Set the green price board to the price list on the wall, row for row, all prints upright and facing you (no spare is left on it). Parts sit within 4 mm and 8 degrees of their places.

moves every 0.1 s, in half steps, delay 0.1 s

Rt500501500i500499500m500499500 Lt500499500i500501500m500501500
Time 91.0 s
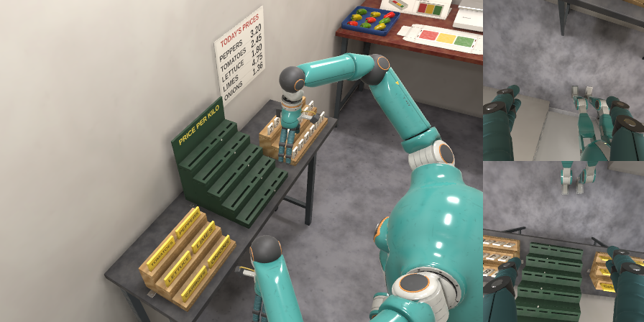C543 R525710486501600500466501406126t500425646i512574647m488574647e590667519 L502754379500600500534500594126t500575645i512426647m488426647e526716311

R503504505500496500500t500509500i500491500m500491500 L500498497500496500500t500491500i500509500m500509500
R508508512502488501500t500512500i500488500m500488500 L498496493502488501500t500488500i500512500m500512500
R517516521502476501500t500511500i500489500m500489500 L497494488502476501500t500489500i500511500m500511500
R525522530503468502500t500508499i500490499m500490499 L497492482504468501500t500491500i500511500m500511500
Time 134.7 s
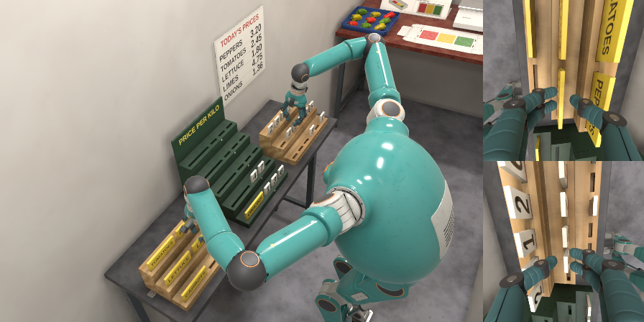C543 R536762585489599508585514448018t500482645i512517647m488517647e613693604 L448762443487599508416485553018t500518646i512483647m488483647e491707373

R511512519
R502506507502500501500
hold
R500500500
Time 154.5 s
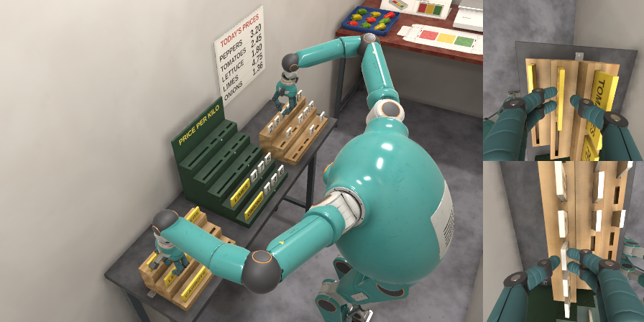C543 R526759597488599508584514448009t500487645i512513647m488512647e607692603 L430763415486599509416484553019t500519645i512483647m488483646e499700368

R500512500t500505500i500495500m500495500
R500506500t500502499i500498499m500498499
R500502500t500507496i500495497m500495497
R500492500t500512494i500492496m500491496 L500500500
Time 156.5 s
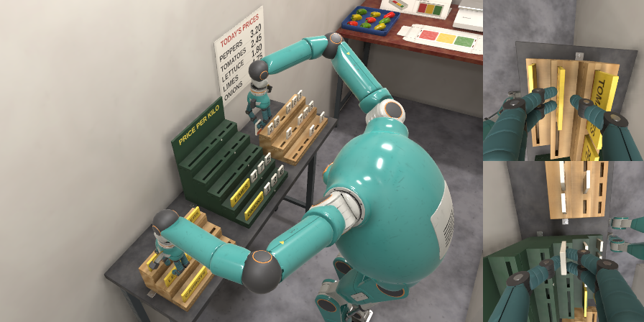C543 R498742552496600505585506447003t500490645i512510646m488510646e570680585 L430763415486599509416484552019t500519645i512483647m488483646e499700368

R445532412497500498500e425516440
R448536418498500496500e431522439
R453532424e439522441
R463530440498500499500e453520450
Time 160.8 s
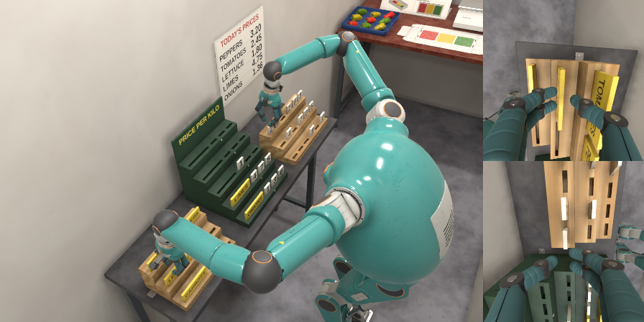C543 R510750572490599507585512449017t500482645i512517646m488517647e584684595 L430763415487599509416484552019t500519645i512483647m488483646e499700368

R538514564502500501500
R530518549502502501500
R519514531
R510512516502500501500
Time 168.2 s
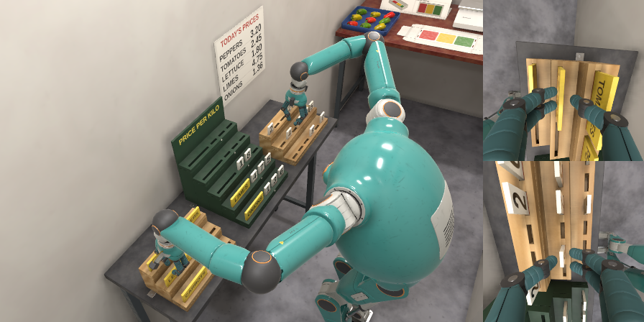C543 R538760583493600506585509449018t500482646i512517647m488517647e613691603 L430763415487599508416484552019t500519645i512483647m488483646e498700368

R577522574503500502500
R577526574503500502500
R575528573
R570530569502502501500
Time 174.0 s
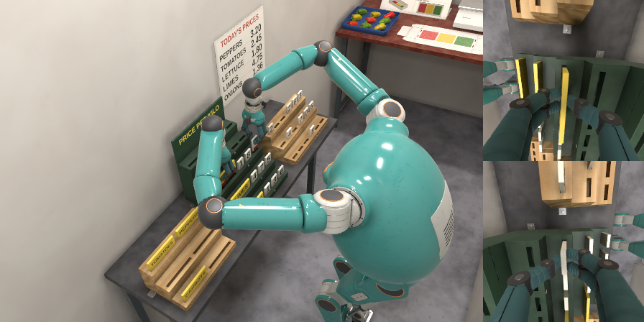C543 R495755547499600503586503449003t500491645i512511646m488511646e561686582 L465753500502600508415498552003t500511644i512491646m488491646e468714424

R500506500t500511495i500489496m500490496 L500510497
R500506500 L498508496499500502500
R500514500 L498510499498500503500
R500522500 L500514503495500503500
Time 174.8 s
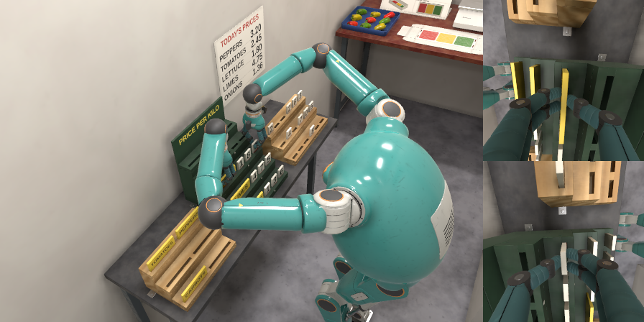C543 R495761547498600503585503448003t500491645i512510646m488511646e560688583 L465759500498600502415497552003t500511644i512491646m488491646e468716426

hold
L500502500
L500502500498500499500
hold
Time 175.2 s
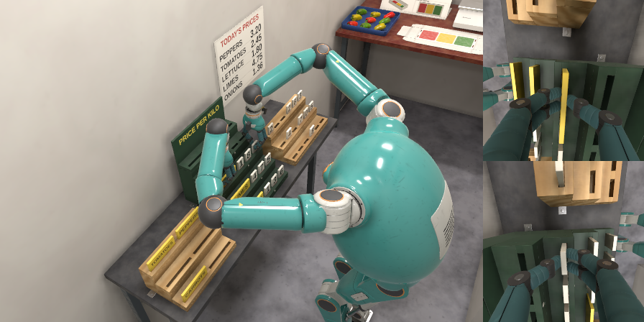C543 R495761547498600503585503448003t500491645i512510646m488511646e560689583 L465759500497600502415497552003t500511644i512491646m488491646e468716426

Rt500506498i500494498m500495498 Lt500495498i500505498m500505498
R500498500t500499500i500499500m500499500 L500498500t500501500i500500501m500501500
Rt500498500i500502500m500502500 Lt500502500i500498500m500498500
R500498500t500498500i500503500m500503500 Lt500503500i500497500m500497500
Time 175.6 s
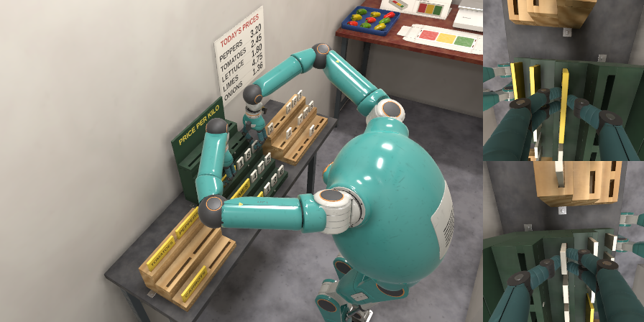C543 R495761547498600503585503448005t500489646i512511647m488511646e560689583 L465759500498600501415498553005t500512645i512490647m488490646e468716427

Rt500497500i500504500m500504500 Lt500503500i500496500m500496500
R500498500t500494500i500505500m500505500 Lt500503500i500496500
R500490500m500503500e504486495 L500490500i500496500m500496500
R501478498i500502500e507482495 L500476500t500502501i500497500
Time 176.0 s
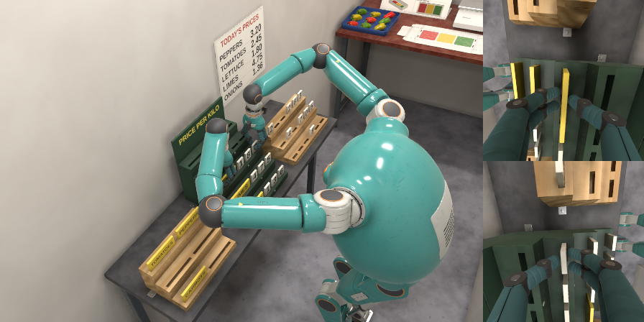C543 R495761547498600503585503448014t500485646i512515647m488516646e560688583 L465759500498600501415498553012t500516645i512486647m488486646e468716427

R506462505500500503500 L495464491
R515454520 L486462473502500501500m500498500
R527454540502500504500 L472460452t500501500i500499500
R543472562505500507500 L458474428502500504500
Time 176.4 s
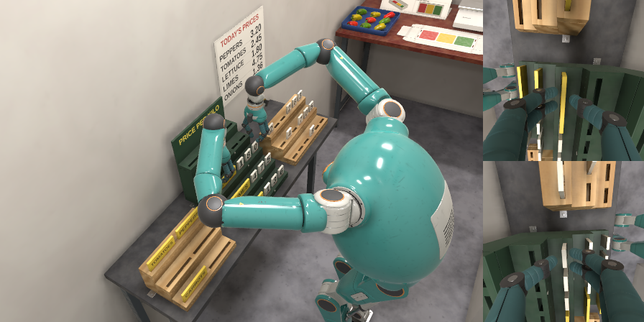C543 R497752550496600504585505448017t500482646i512517647m488516646e564684584 L463751497497600502415496553016t500517645i512484647m488484646e468713424

R550488578504500508500e578496547 L448486415
R550500581502500507500e580500544 L446490414502500504500
R545510572503500505500 L445494412502500504500
R536518557503500505500 L443496411502500504500
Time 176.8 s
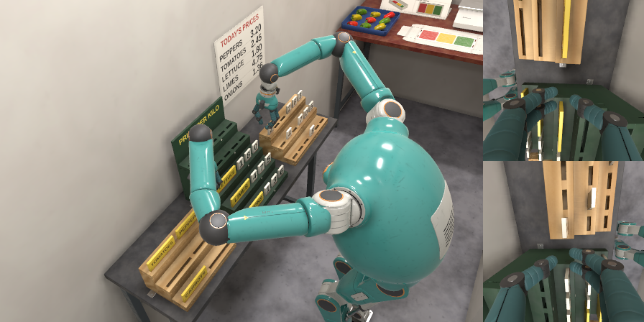C543 R507750567491599506585511448017t500482646i512517647m488516646e579683593 L452748478495600504415493552018t500518645i512483647m488483646e471711408

R523522539503500502500 L445500412502500504500
R512520520502500501500 L445500412
R505512509 L443500411502500504500
L445502412502500504500
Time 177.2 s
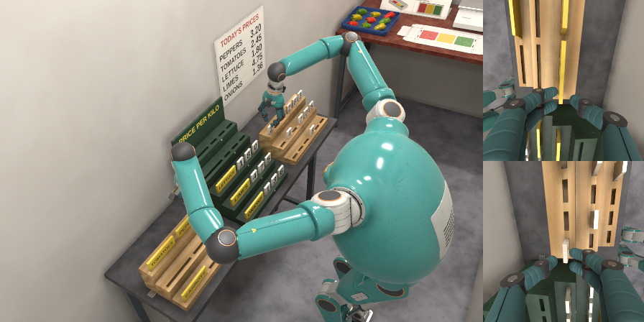C543 R512754574488599508585514448017t500482646i512517647m488516646e588686598 L440748459492600506415491552018t500518645i512483647m488483646e476709393

R500502500 L446502411502500504500
L446504411502500504500
L446508414501500506500
L446510416
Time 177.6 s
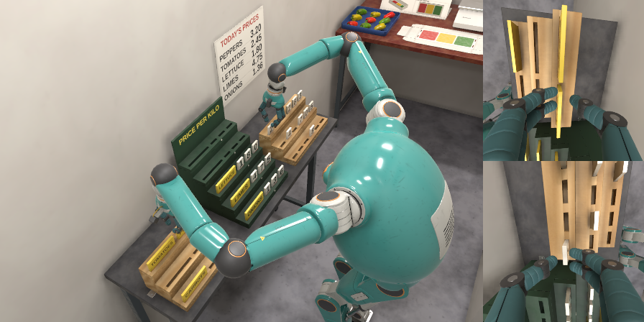C543 R512755574488599508585514448017t500482646i512517647m488516646e588687598 L428748440490599508416487552018t500518645i512483647m488483646e483708383

L453512427500500503500
L463514440502500504500
L475514457
L486512476
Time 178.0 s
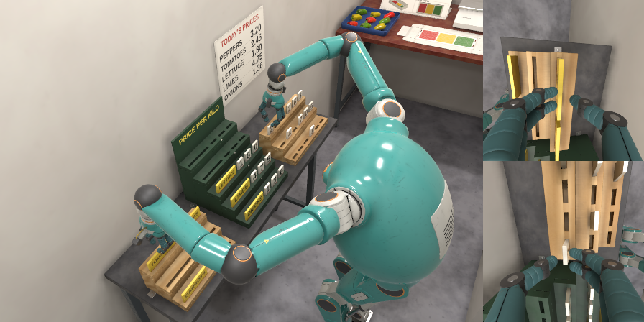C543 R512755574488599508585514448017t500482646i512517647m488516646e588687598 L419751425487599509416484552018t500518645i512483647m488483646e486707378

L492508488
hold
L500502500
hold
hold
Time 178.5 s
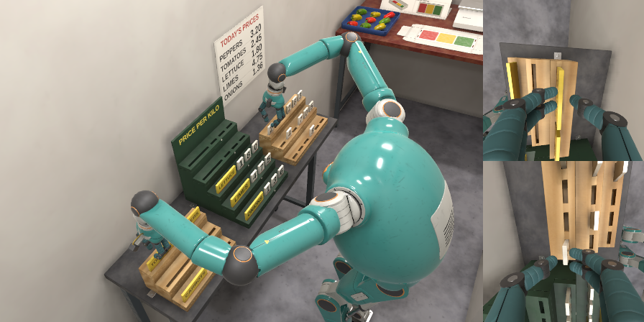C543 R512755574488599508585514448017t500482646i512517647m488516646e588687598 L417752423487599509416484552018t500518645i512483647m488483646e486707378

R500510500502500501500t500505500i500494500m500496500
R500522500
R500528500t500505500m500496500
R500524500t500505500i500494500m500495500
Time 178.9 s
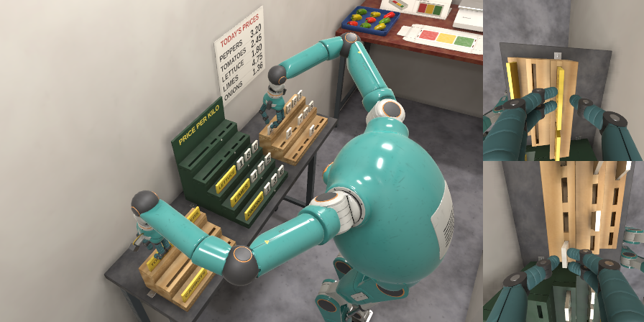C543 R512758574488599508584515448010t500486646i512512647m488514646e588687598 L417753423487599509416484552018t500518645i512483647m488483646e486707378

R500518500t500505500i500494500
R500512500t500501500i500499500m500495500
R500508500t500503498i500497498m500499499
R500502500t500508496i500493497m500496498
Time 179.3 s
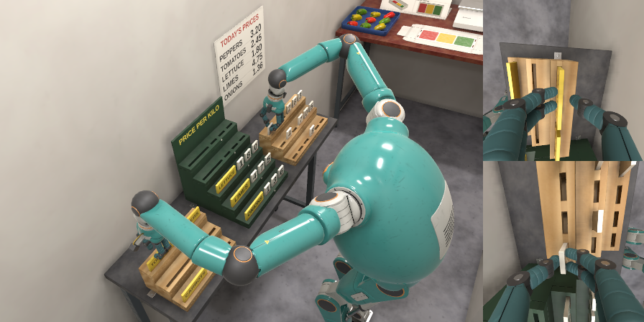C543 R512761574488599508584515448006t500487646i512510648m488510647e587689599 L417752423487599509416484552018t500518645i512483647m488483646e486707378

R500492500t500514494i500490496m500493497e501490496
R500478500t500514494i500489496m500492497
R500464500m500491496
R496456499i500489495
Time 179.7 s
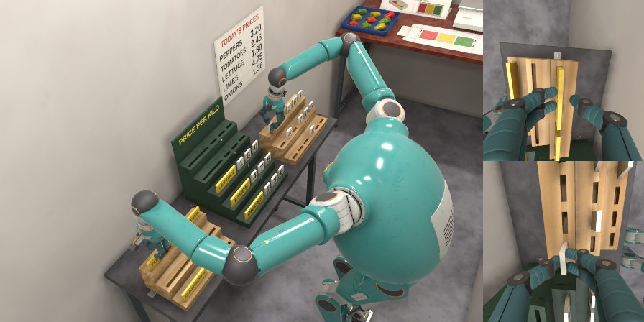C543 R512758574488599508584515448003t500490645i512510647m488510646e588687598 L417753423487599509416484552018t500518645i512483647m488483646e486707378

R481454485
R463456466498500499500
R450464450498502496500e441480465
R442472444497500495500e428480455
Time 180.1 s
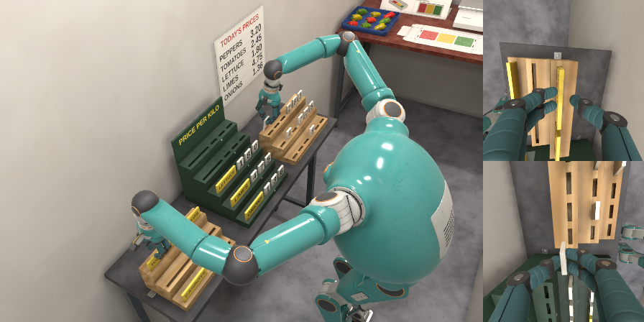C543 R507748569489599508584514448003t500490645i512510647m488510646e584684595 L417752423487599508416484552018t500518645i512483647m488483646e486707378

R439478441498500496500
R439482441498500496500
R438484440498500496500
R436488439498500496500
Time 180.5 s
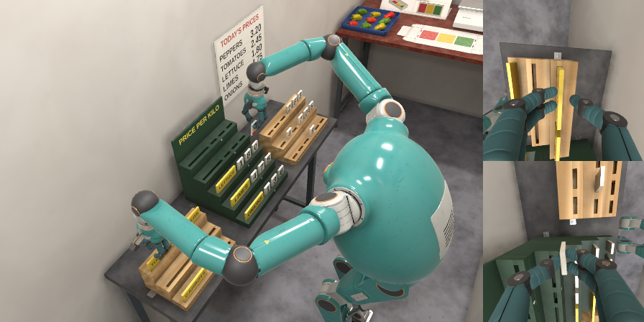C543 R494744556493600506585509448003t500490645i512510647m488510646e569682586 L417752423487599508416484552018t500518645i512483647m488483646e486708378

R436490439498500496500e433502436
R438492440498500496500e437504432 Le503492500
R438492440497500498500e439508429
R439498441497500498500
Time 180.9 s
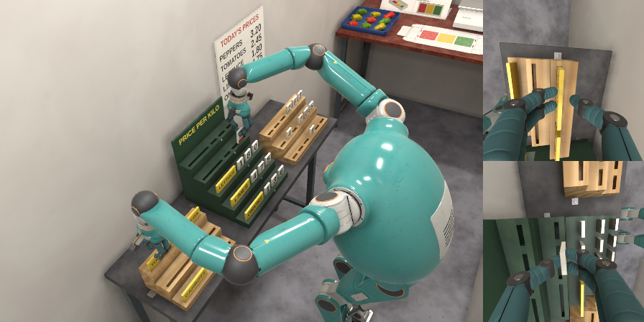C543 R480742543496600504585505448003t500490645i512510647m488510646e553683572 L417753423487599509416484552018t500518645i512483647m488483646e487707378

R447504450498500499500
R458510459500500497500
R473512476
R486512489
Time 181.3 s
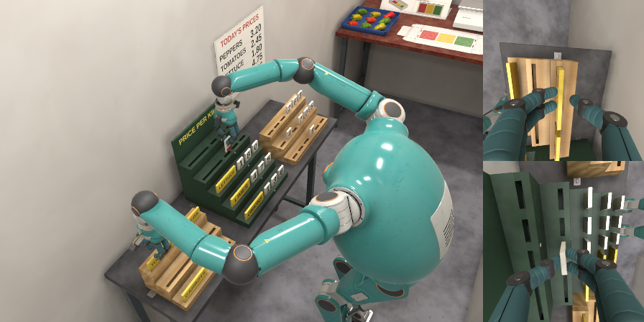C543 R470743533499600503585503448003t500490645i512510647m488510646e542687557 L417753423487599509416484552018t500518645i512483647m488483646e487706378

hold
hold
R500500500
hold
hold
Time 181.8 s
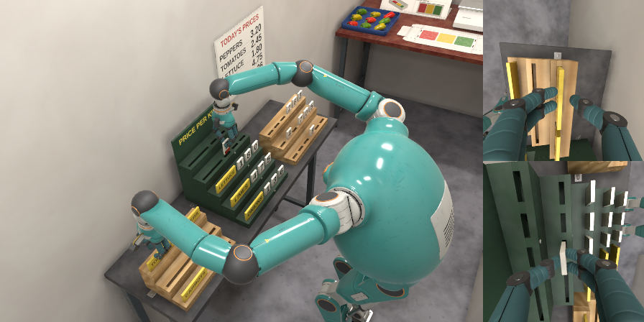C543 R469744532499600503585503447003t500490645i512510647m488510646e540689555 L417752423487599509416484552018t500518645i512483647m488483646e487706378

R500508500498502499500
R498516499500506497500
R498522499
R498524499
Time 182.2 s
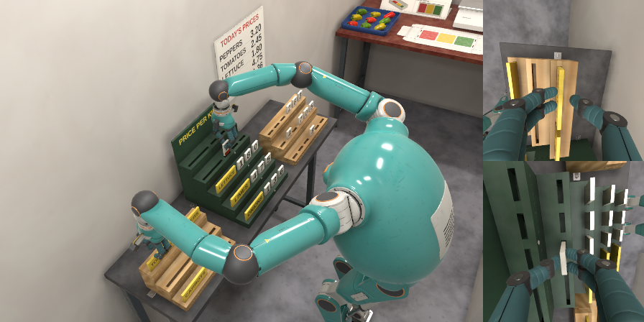C543 R468746532500600503584502445003t500490645i512510647m488510646e540690555 L417753423487599509416484552018t500518645i512483647m488483646e487707378

R500524500
R500520500
R500512500
hold
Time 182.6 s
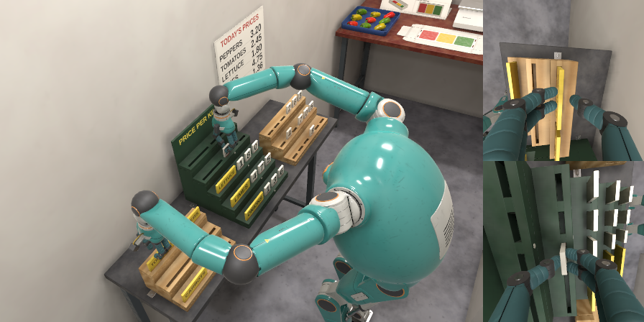C543 R468751532500600503584502445003t500490645i512510647m488510646e539692556 L417753423487599509416484552018t500518645i512483647m488483646e487707378

hold
R500500500t500506498i500494498m500495498
R500498500t500501500i500499500m500499500
Rt500498500i500501500m500501500
Rt500497500i500503500m500503500
Rt500496499i500504499m500504499
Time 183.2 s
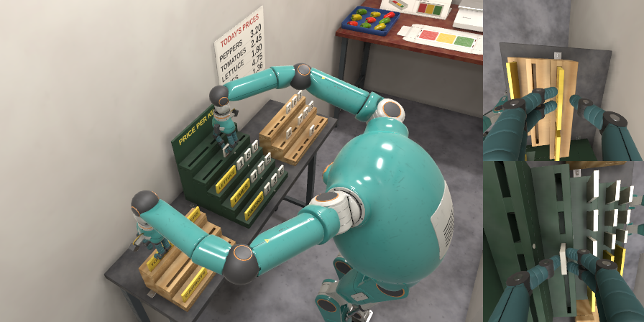C543 R469751532500600503584502445006t500488646i512511647m488512647e539692556 L417753423487599509416484552018t500518645i512483647m488483646e487707378

R500496500t500495500i500506500m500506500e501490496
R501484498i500505500m500504500
R504470501i500503500
R518468512
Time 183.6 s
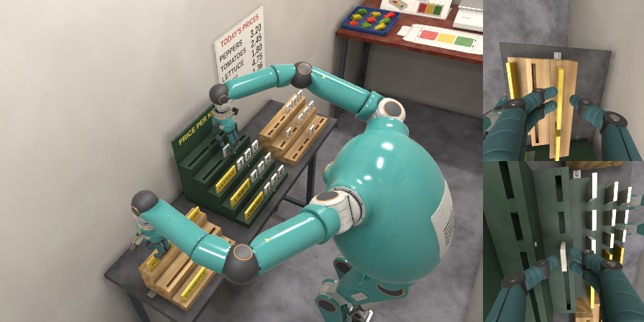C543 R469748532500600503584502445016t500483645i512516647m488517646e540690555 L417752423487599509416484552018t500518645i512483647m488483646e487706378

R536468526502500501500t500499500
R560486543502500504500
R578506557502498504500e570472589
R584518562502498504500e577478587
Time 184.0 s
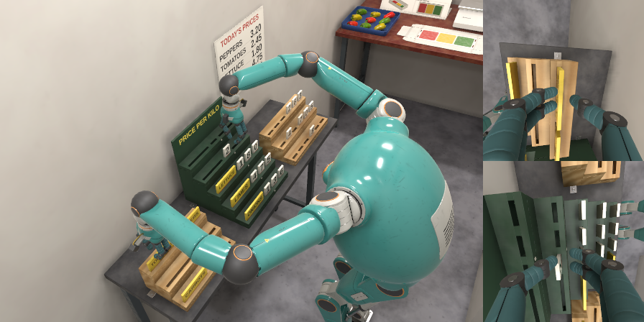C543 R478744539497600504584505446017t500482645i512517647m488517646e546685564 L417753423487599509416484552018t500518645i512483647m488483646e487706378

R584522562e579488581
R582522561500498503500e579494574
R583528559500498503500e582500568
R582532561502500504500
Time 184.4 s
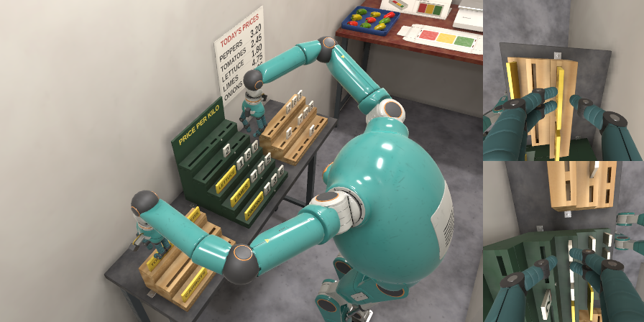C543 R496749552494600505584508447017t500482645i512517647m488517646e564682582 L417752423487599509416484552018t500518645i512483647m488483646e487706378

R582530561502500504500
R581532559502498501500
R579532558502498501500e587514541
R578534557502498504500e592514535
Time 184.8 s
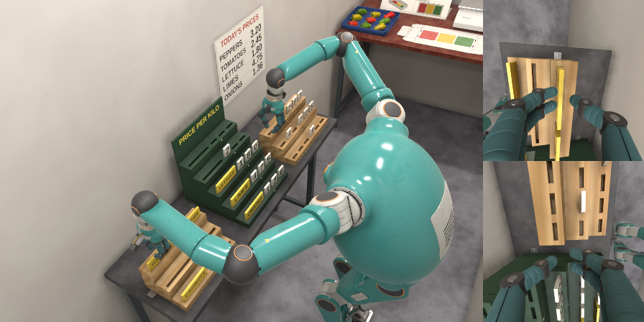C543 R514755565491599506584511448017t500482645i512517647m488517646e583685595 L417752423487599509416484552018t500518645i512483647m488483646e487706378

R571534552
R560532543502500501500
R543528532502500501500
R527522521
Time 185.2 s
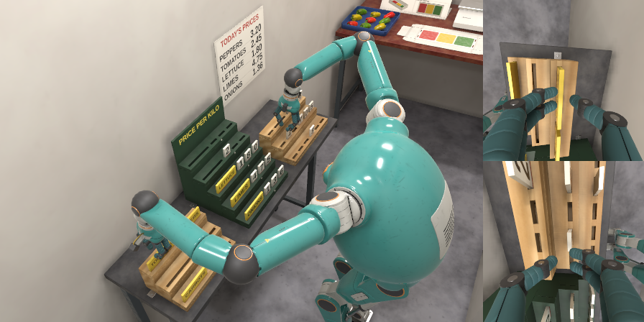C543 R529762576488599507584514448017t500482645i512517647m488517646e601689602 L417752423487599509416484552018t500518645i512483647m488483646e487706378

R516514512
R506506505502500501500
hold
R500500500500500500500
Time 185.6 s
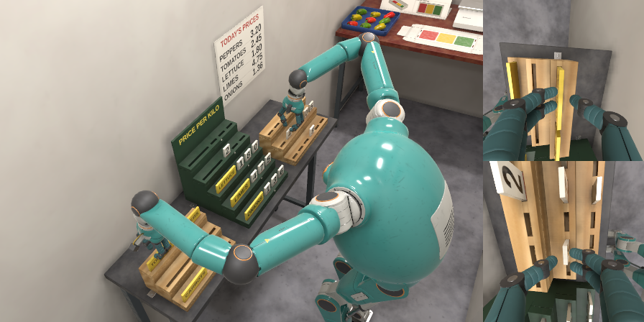C543 R531765578488599508584515449017t500482645i512517647m488517646e606691603 L417753423487599509416484552018t500518645i512483647m488483646e487706378

hold
R500502500t500504500i500495500m500497500
R498512499t500505500m500496500
R500522500t500505500i500494500m500496500
R500526500t500505500i500494500m500496500
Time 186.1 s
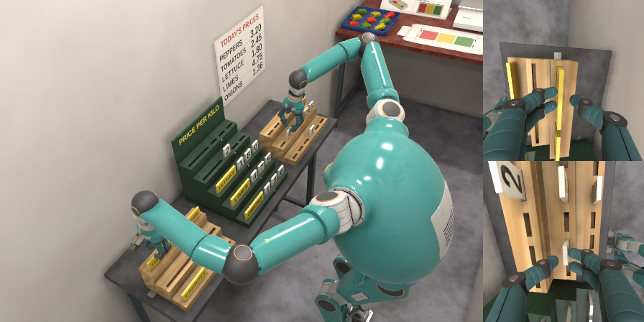C543 R531766578488599508584515448012t500485645i512514647m488515646e606691603 L417752423487599509416484552018t500518645i512483647m488483646e487706378

R500526500t500505500i500494500m500496500
R500520500t500502500i500497500m500496500
R500512500t500499500i500499499m500495500
R500506500t500504498i500495498m500498499
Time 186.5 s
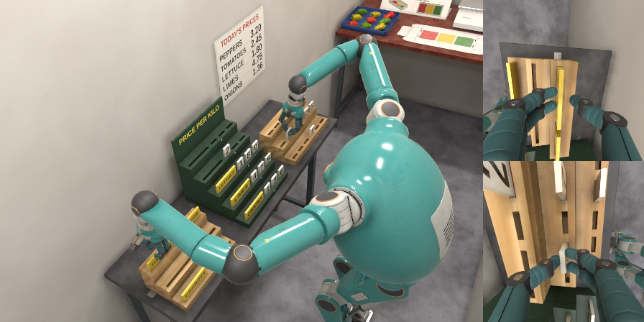C543 R531771578488599508585515449006t500488646i512510648m488511647e605693604 L417752423487599509416484552018t500518645i512483647m488483646e487706378

R500502500t500510496i500492497m500496498
R500492500t500515493i500489495m500494496
R500478500t500515493m500493496
R499464502i500488495m500492497e508482493
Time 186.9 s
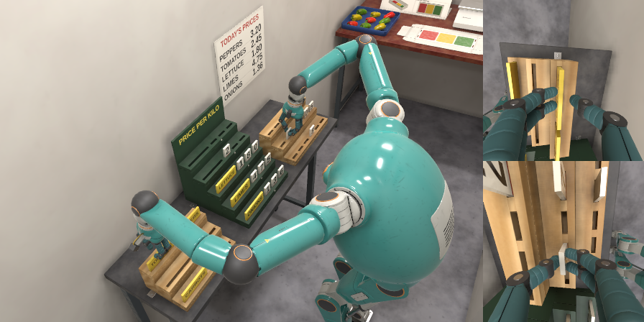C543 R532771578488599508585514449004t500489645i512510647m488510646e605693604 L417753423487599509416484552018t500518645i512483647m488483646e487706378

R496454499500500500500t500513494
R486446492500500497500
R472438483498500496500t500512495m500490496
R451440469498500496500
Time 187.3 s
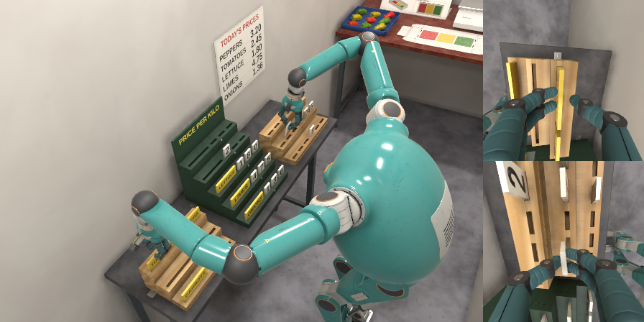C543 R530762577489599508585514448003t500490645i512510647m488511646e605689602 L417752423487599509416484552018t500518645i512483647m488483646e487706378

R430444457498500496500
R416454448498500496500e406470464
R413464446498500496500e402474455
R413472446497500495500e403482451
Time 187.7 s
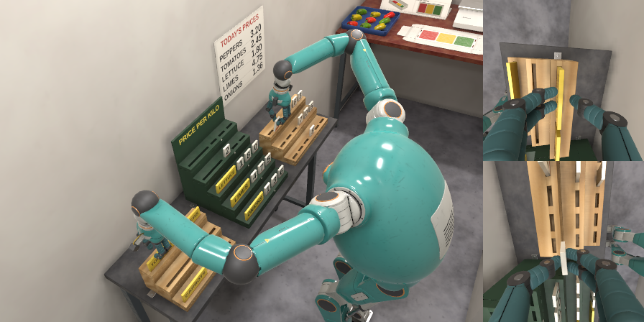C543 R516750569492599506585510448003t500490645i512510647m488511646e589683597 L417753423487599508416484552018t500518645i512483647m488483646e487706378

R411474444498500496500
R410478443498500496500
R411484444498500496500
R413488449498500496500e417508431
